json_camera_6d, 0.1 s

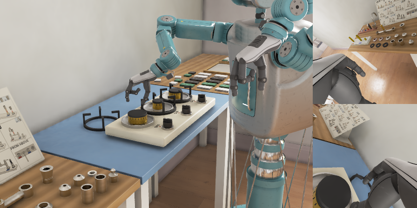R -86 -16 1574, -22 93 30, -97 -18 -14, 30, tips 15 16 124, 15 78 126, 6 43 74. L 235 -41 979, 2 94 33, 87 -17 45, 48, tips 15 -3 124, 15 -90 126, 6 -43 74. Base. Camera 628, -2 -95 -33
{"right": {"position": [-0.086, -0.016, 1.574], "rotation": [0.074, 0.324, -0.943, -0.973, -0.182, -0.139], "gripper": 0.030, "thumb": [0.015, 0.016, 0.124], "index": [0.015, 0.078, 0.126], "middle": [0.006, 0.043, 0.074]}, "left": {"position": [0.235, -0.041, 0.979], "rotation": [-0.486, -0.277, 0.829, 0.874, -0.174, 0.454], "gripper": 0.048, "thumb": [0.015, -0.003, 0.124], "index": [0.015, -0.090, 0.126], "middle": [0.006, -0.043, 0.074]}, "base": [0.000, 0.000, 0.000]}

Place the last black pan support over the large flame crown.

{"right": {"position": [-0.132, -0.013, 1.615], "rotation": [0.151, 0.324, -0.934, -0.941, -0.243, -0.237], "gripper": 0.030, "thumb": [0.015, 0.016, 0.124], "index": [0.015, 0.078, 0.126], "middle": [0.006, 0.043, 0.074]}, "left": {"position": [0.235, -0.041, 0.979], "rotation": [-0.486, -0.276, 0.829, 0.874, -0.174, 0.454], "gripper": 0.049, "thumb": [0.015, -0.003, 0.124], "index": [0.015, -0.090, 0.126], "middle": [0.006, -0.044, 0.074]}, "base": [0.000, 0.000, 0.000]}
